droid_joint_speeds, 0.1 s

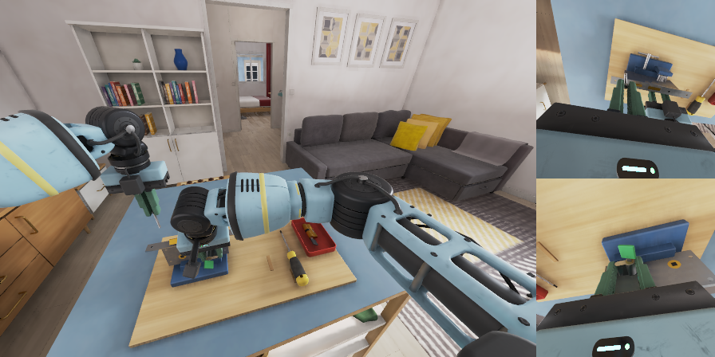R joints 115 7 -94 83 75 -84 80, 547 25 76, 25 -2 -97, 4 100 -1, 32. L joints 126 20 -87 64 -85 100 -138, 614 145 212, 0 0 -100, -6 -100 0, 8. Torso joints 415. Base. Camera 196 -27 507, 82 -26 -51, -30 -95 0

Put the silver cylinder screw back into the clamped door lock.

[0.00, -0.02, 0.00, -0.04, 0.00, 0.00, -0.02, 1.00, 0.01, 0.00, 0.00, -0.01, 0.00, 0.01, -0.01, 1.00, -0.004, 0.000, 0.000, 0.00]
